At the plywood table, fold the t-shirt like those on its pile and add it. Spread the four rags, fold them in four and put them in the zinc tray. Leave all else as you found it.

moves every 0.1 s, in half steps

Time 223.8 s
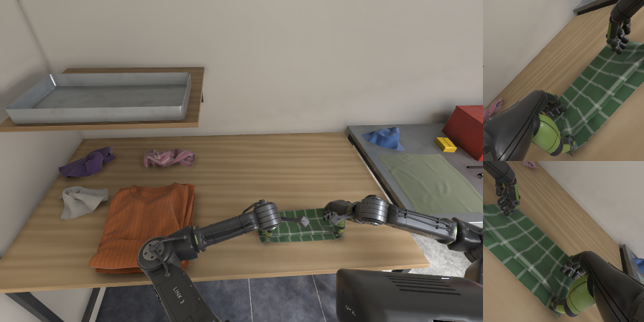C540 R585689388501600499473501596049t515515624i521579625m504579625r487580622l472581609e664649340 L530690383500600499485499401049t514485624i521421625m504421625r488420622l473419610e454654334

R499504486490500496500 L502504489490500502500
R500500479494500498500e501490501 L502500480
R501498472 L501498474
R501498469 L502498470
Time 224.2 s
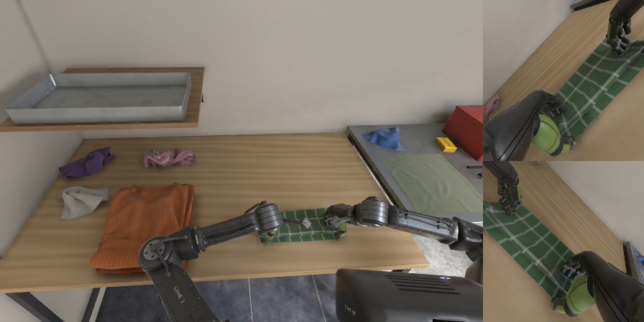C540 R585689383502600495473505596049t515515624i521579625m504579625r487580622l472581609e664647340 L530690379499600495485495401049t514485624i521421625m504421625r488420622l473419610e454654335

R501498469 L502500467
R501498469 L502500467
R501498469 L502498467
R504498469 L502498467
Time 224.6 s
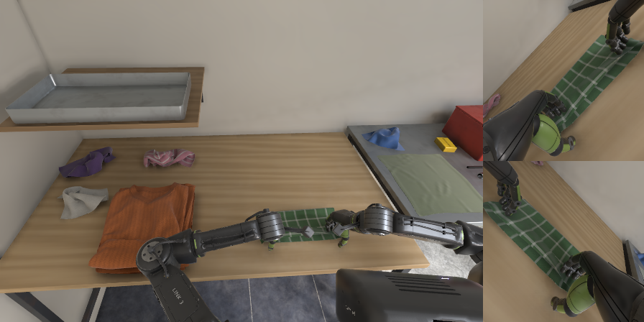C540 R585689377502600495473505596049t515515624i521579625m504579625r487580622l472581609e666647338 L531690372499600496485496401049t514485624i521421625m504421625r488420622l473419610e453655334

R504498469 L502498467
R501498469501500501500 L501498469
R501498469 L501498469
R501498469 L502498467501500499500
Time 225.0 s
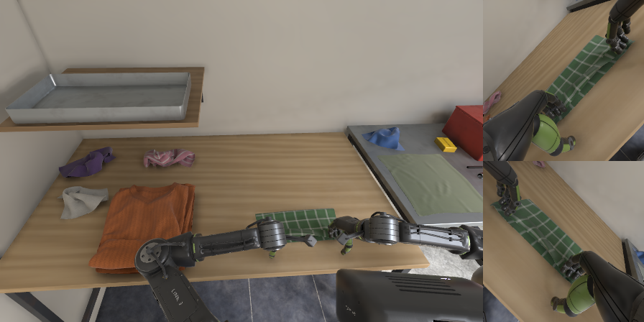C540 R586689370501600496473504596049t515515624i521579625m504579625r487580622l472581609e668648337 L531690366499600496485496401049t514485624i521421625m504421625r488420622l473419610e452655333

R501498469 L502498467
R501498469503500500500 L501498466e494494498
R501494469504500501500 L502494467503500500500
R501478474509500502500 L501478474508500500500
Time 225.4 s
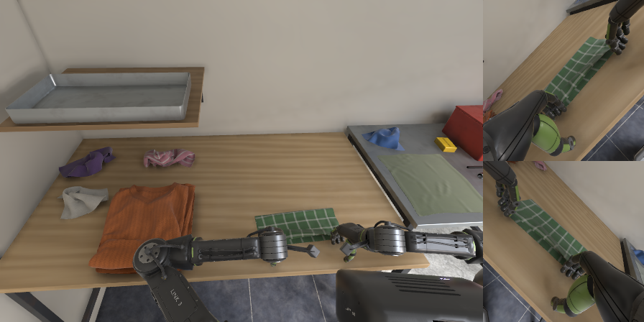C540 R586689364500600499473501596049t515515624i521579625m504579625r487580622l472581609e669648335 L532689359500600498485498401049t514485624i521421625m504421625r488420622l473419610e452654333

R502464483513500503500 L500464482514500499500
R501466490511500502500e505482494 L499466489513500498500
R500474494509500502500e504484496 L500474494510500498500
R500486497 L499486499
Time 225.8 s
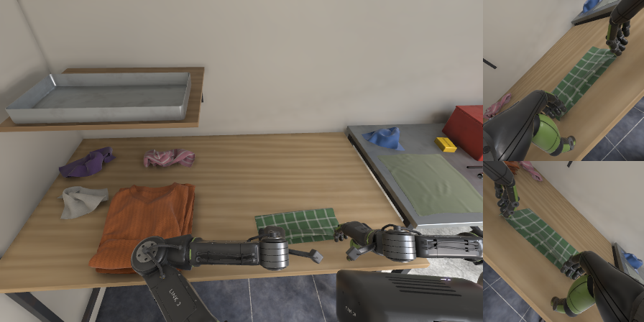C540 R586682362498600507474493596049t515515624i521579625m504579625r487580622l472581609e670645334 L531683358501600507485507401049t514485624i521421625m504421625r488420622l473419610e451651333

L500494500
L501500499500500500500
R499498499
R499496501t500501500r500499500l500499500 L499498501t501498500r500501500l500501500
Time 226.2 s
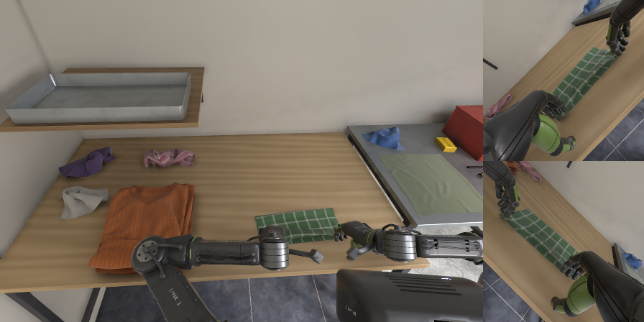C540 R586682362498600506474493596049t515515624i521579625m504579625r487580622l472581609e670644334 L532683358501600507485507401049t514485624i521421625m504421625r488420622l473419610e451651333

R499494516i500499500m500499500 L495494514500498500500t501499500i500501500m500501500
R501492535t500503500i500496500m500497500r500496500l500497500 L493492532500496500500t500497500i500503500m500504500r500504500l500503500
R501490559499502499500t500506499i500497500m500499500 L489490554497494500500t500494499m500502499r500503500
R500488575499504499500t500504500i500496500m500496500r500496500l500496500 L487488572497492500500t500496500i500504500m500504500r500504500l500503500
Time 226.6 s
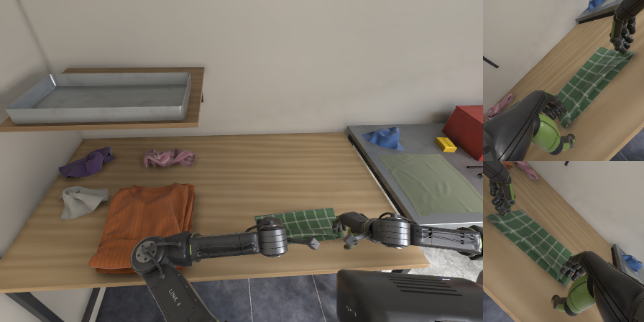C540 R586681372499600506474494597043t515519624i521576625m504577625r487576622l472578609e669644335 L530682367501600505489505401042t515481624i521424625m504424625r488424622l473422610e451651333

R501488584499504499500t500505500m500499500r500497500 L485488577500490500500t500497500i500501500m500501500r500503500l500503500
R502492585499504499500t501512498i500493499m500496499r500496500l500496500 L485488577500490500500t501490499i500505500m500504500r500504500l500504500
R502494585499504499500t500501500i500499500m500500501e478496518 L486492576497490500500t500499500i500501500m500501500e515492510
R502496585499506499500t500508499i500495500m500497500e476492521 L486496573497490500500t501490498i500506499m500504499e512494511
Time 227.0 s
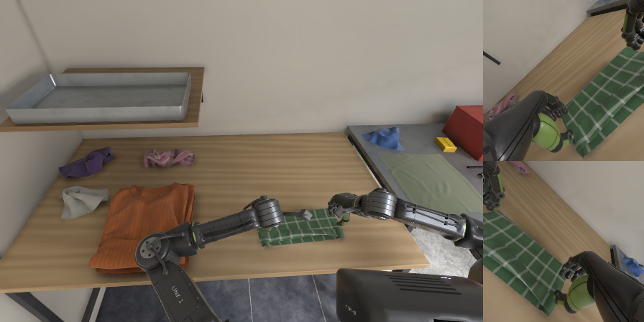C540 R587679391500600503477497597033t516525624i521572625m504574625r487572622l472574609e665644339 L527680384500600503496503400033t516475624i521428625m504427625r488428622l473426610e453650335

R502506582497506500500t499496501i500500501m500498501 L484508572497490500500t499503500i500501500m500502500e518500513
R502520576497506500500t500504500i500498500m500498500 L484520566497490500500t500496500i500502500m500501500
R502532558499506499500t500495501i500501500m500499500 L489532549t499505501i500499501m500500501
R502540534i500501500 L493540529500496500500
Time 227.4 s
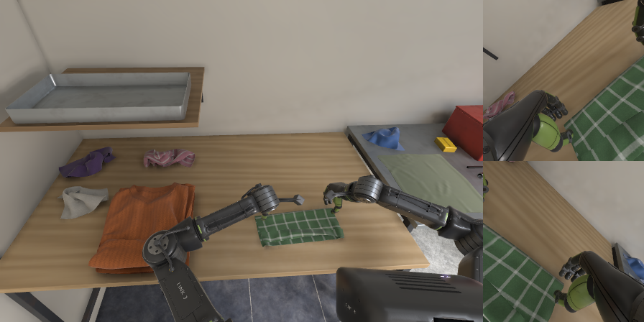C540 R587685406500600500482500598031t515525624i521570625m504572625r487572622l472574609e659645344 L525686397500600501502501400031t515475624i521429625m504428625r488428622l473426610e457651337

R501536514 L496536510
R499528501 L500528500
R500520497 L500520497
R500514497 L499514499
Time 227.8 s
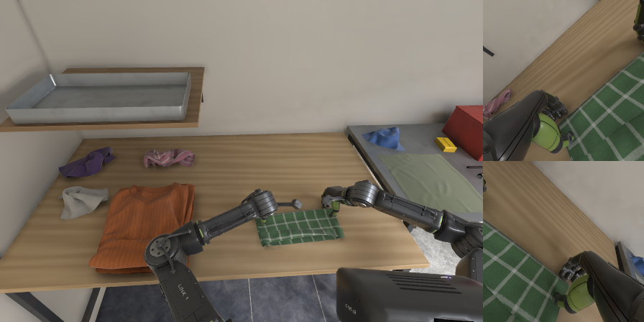C540 R587691407500600501482499598034t515523624i521571625m504572625r487572622l472574609e659649344 L524691398500600501503501400034t515477624i521429625m504428625r488428622l473426610e457655337

hold
hold
Lt500501501
R500504497t500503500i500498500r500494500l501494500 L500504497t500499500i500502500m500501500r500506500l500507500
R501504496t500508499i500496500m500498500 Lt501493499i500504499m500503499
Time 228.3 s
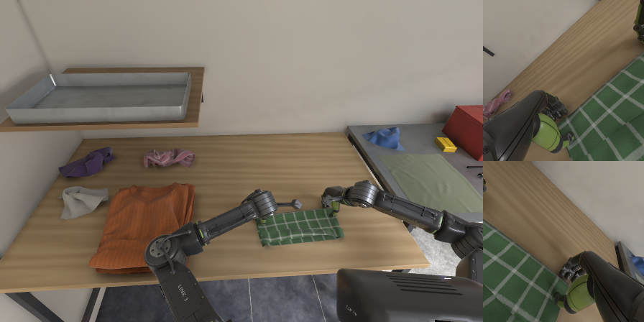C540 R587691407500600501482499598033t515523624i521571625m504572625r487570622l472572609e659649344 L524691397500600501503501400033t515477624i521429625m504428625r488430622l472428610e457655337

R501504493t500503500i500499500m500499500 L500504494t500497500i500502500m500501500r500505500
Rt501511498i500495499m500496500r500498500l500498500 L500504492t501489498i500505499m500503499
R501502496t500502500i500497500m500495500 Lt500497500i500503500m500504500
R502502494 L500504494t500499501m500504500
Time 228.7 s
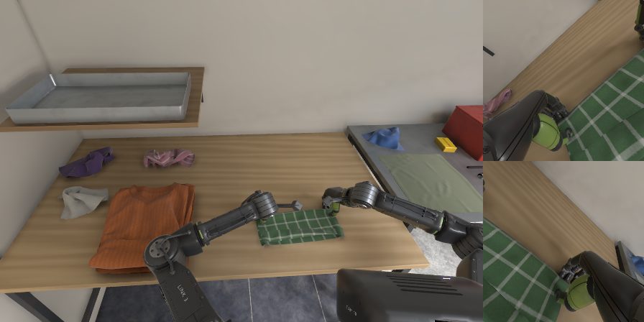C540 R587691406500600501481499598022t515530623i521566625m504568625r487565622l473567609e659649344 L525692397500600501503501400022t515470623i521435625m504432625r488435622l473433610e457655337

R501500493t501507498i500496499m500498499r500497500l500497500 L500502492t501494499i500504500m500502500r500503500l500502500
R502502491t502519494i499489497m500495498r500496500l500496500 Lt502481494i499510497m500505498r500504500l500504500
R502500491t503527489i499485495m500493497 L500504492t503473489i499515495m501508497r500504500
R501498493t502521491 L500502492i499513496m501507498r500503500l500503500
